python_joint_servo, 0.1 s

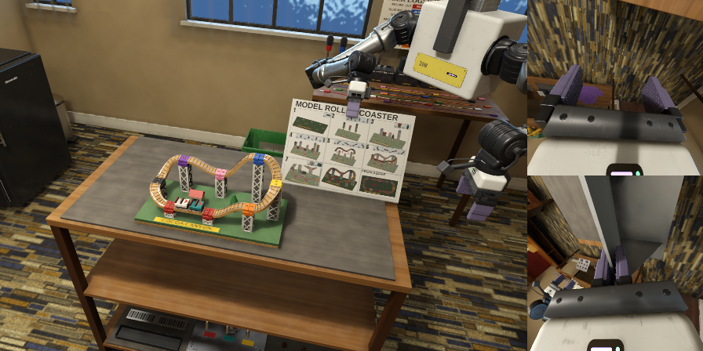R joints 52 26 -56 122 50 -94 120, 465 -34 253, 35 34 -87, -62 -62 -49, 7. L joints 68 63 -65 88 80 -95 -21, 538 460 249, 0 0 -100, -69 -72 0, 94. Torso joints 420. Base. Camera 1357 733 782, -47 -66 -58, -84 54 6
right.servo_j([0.912, 0.453, -0.976, 2.135, 0.876, -1.641, 2.100])
right.gripper.move(0.007)
left.servo_j([1.192, 1.100, -1.131, 1.538, 1.399, -1.664, -0.371])
left.gripper.move(0.094)
torso.move(0.420)
base.move(0.000, 0.000, 0.000)

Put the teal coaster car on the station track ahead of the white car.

right.servo_j([0.911, 0.454, -0.976, 2.136, 0.877, -1.641, 2.100])
right.gripper.move(0.000)
left.servo_j([1.191, 1.101, -1.132, 1.540, 1.399, -1.664, -0.370])
